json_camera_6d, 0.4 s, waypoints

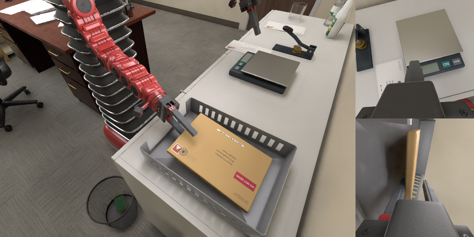R 39 50 527, 65 68 -34, 15 -55 -82, 35. L 344 -374 779, 42 85 32, -73 53 -44, 0. Camera 1335, -2 -66 -75
{"right": {"position": [0.039, 0.050, 0.527], "rotation": [0.748, -0.481, 0.458, 0.149, -0.551, -0.821], "gripper": 0.035}, "left": {"position": [0.344, -0.374, 0.779], "rotation": [0.540, 0.046, -0.840, -0.728, 0.528, -0.439], "gripper": 0.000}}

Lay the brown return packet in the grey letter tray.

{"right": {"position": [0.030, 0.048, 0.534], "rotation": [0.730, -0.451, 0.513, 0.380, -0.357, -0.853], "gripper": 0.049}, "left": {"position": [0.344, -0.374, 0.779], "rotation": [0.544, 0.051, -0.838, -0.729, 0.522, -0.442], "gripper": 0.000}}
